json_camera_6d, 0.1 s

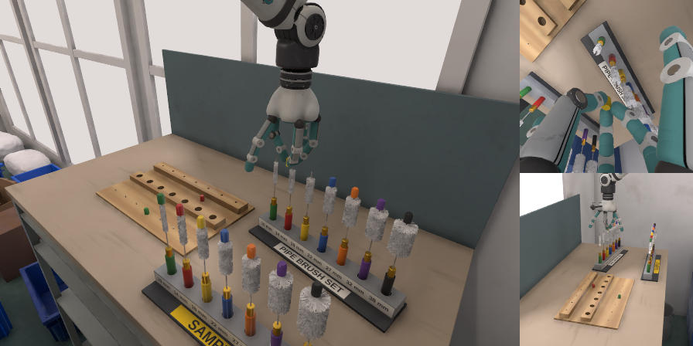R 62 -33 650, -3 88 47, 72 34 -60, 8, tips 0 -11 146, 94 -30 143, 7 10 146, -7 10 147, -89 -29 145. Base. Camera 517, 2 -88 -47
{"arm": {"position": [0.062, -0.033, 0.650], "rotation": [0.691, -0.327, 0.645, 0.722, 0.343, -0.600], "gripper": 0.008, "thumb": [0.000, -0.011, 0.146], "index": [0.094, -0.030, 0.143], "middle": [0.007, 0.010, 0.146], "ring": [-0.007, 0.010, 0.147], "little": [-0.089, -0.029, 0.145]}, "base": [0.000, 0.000, 0.000]}

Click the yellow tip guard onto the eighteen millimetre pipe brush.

{"arm": {"position": [0.096, -0.036, 0.634], "rotation": [0.691, -0.327, 0.645, 0.722, 0.340, -0.602], "gripper": 0.000, "thumb": [0.000, -0.002, 0.141], "index": [0.092, -0.030, 0.144], "middle": [0.002, 0.004, 0.142], "ring": [-0.002, 0.003, 0.141], "little": [-0.089, -0.029, 0.145]}, "base": [0.000, 0.000, 0.000]}
